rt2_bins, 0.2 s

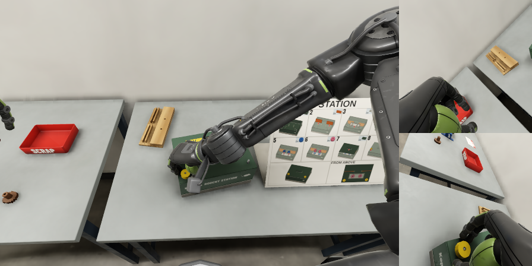R 385 -30 120, 1 -1 -100, 66 75 0, 35, tips 15 22 124, 23 72 125, 7 72 125, -10 40 66, -22 39 58. L 433 331 334, 0 1 -100, -94 34 0, 11, tips 15 -29 124, 15 -65 126, 6 -44 74, -10 -40 66, -21 -39 59. Base. Camera 99 -14 630, 64 -13 -76, -20 -98 0

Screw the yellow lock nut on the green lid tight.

0 129 128 127 127 128 174 163 128 128 128 128 128 128 128 128 128 128 128 128 128 128 129 128 128 128 128 128 128 227 128 128 128 128 128 128 128 128 128 128 128 128 128 128 128 128 128 128
